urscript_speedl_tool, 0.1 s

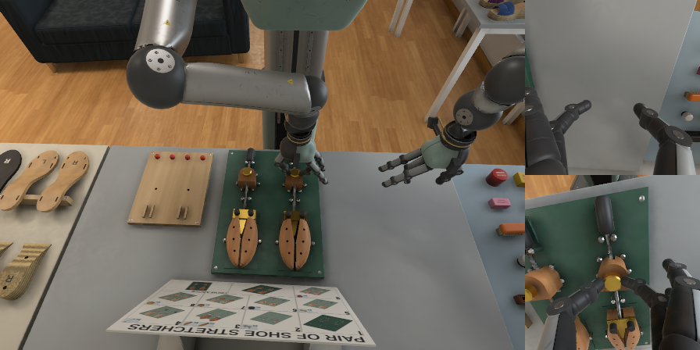R 77 713 501, 0 100 0, 99 0 -13, 21, tips 0 -20 144, 23 78 145, 0 19 145, -23 86 142. L 390 638 420, 0 100 0, 100 0 -3, 62, tips 0 41 145, 23 -102 129, 0 -39 146, -23 -102 129. Base. Camera 775, -2 82 57, 100 2 0

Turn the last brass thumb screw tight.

speedl(in_tool([0.000, 0.000, 0.000, -0.01, 0.01, -0.40]), a=5) # right
rq_move(242) # right
set_thumb([0.000, 0.000, 0.000]) # right
set_index([0.000, 0.000, 0.000]) # right
set_middle([0.000, 0.000, 0.000]) # right
set_ring([0.000, 0.000, 0.000]) # right
speedl(in_tool([0.000, 0.000, 0.000, 0.00, 0.00, 0.00]), a=5) # left
rq_move(128) # left
set_thumb([0.000, 0.000, 0.000]) # left
set_index([0.000, 0.000, 0.000]) # left
set_middle([0.000, 0.000, 0.000]) # left
set_ring([0.000, 0.000, 0.000]) # left
set_base([0.000, 0.000, 0.00])
